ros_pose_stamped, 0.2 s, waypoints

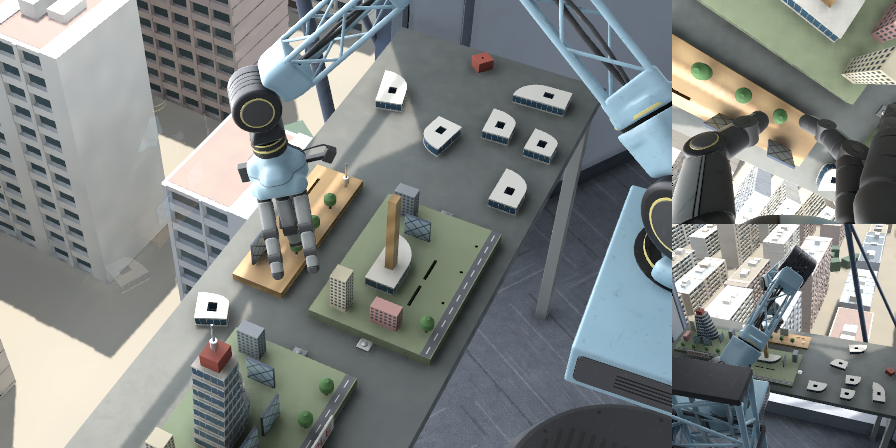R 699 21 92, -23 -3 -97, -43 90 7, 38, tips 0 -32 176, 30 122 160, 0 29 178, -30 123 159. Base. Camera 98 1195 1466, 28 -63 -72, -91 -41 0
pose: {position: {x: 0.6993, y: 0.0211, z: 0.0921}, orientation: {x: 0.222, y: -0.968, z: -0.011, w: 0.114}}
gripper: {position: 0.0378}
thumb: {thumb_x: 0.0000, thumb_y: -0.0316, thumb_z: 0.1759}
index: {index_x: 0.0303, index_y: 0.1217, index_z: 0.1597}
middle: {middle_x: 0.0000, middle_y: 0.0295, middle_z: 0.1784}
ring: {ring_x: -0.0303, ring_y: 0.1228, ring_z: 0.1587}
base: {forward: 0.0000, left: 0.0000, turn_left: 0.000}

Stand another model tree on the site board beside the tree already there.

pose: {position: {x: 0.7040, y: 0.0200, z: 0.0863}, orientation: {x: 0.223, y: -0.969, z: -0.009, w: 0.108}}
thumb: {thumb_x: 0.0000, thumb_y: -0.0312, thumb_z: 0.1758}
index: {index_x: 0.0303, index_y: 0.1251, index_z: 0.1564}
middle: {middle_x: 0.0000, middle_y: 0.0291, middle_z: 0.1784}
ring: {ring_x: -0.0303, ring_y: 0.1247, ring_z: 0.1568}
